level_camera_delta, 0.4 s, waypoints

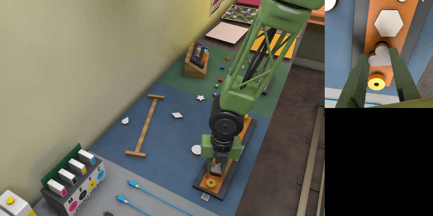R 166 720 507, 0 100 0, 100 0 -8, 32. Base. Camera 753, 0 67 74, 100 1 0

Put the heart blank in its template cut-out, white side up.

R500511499500499500468 B500500500
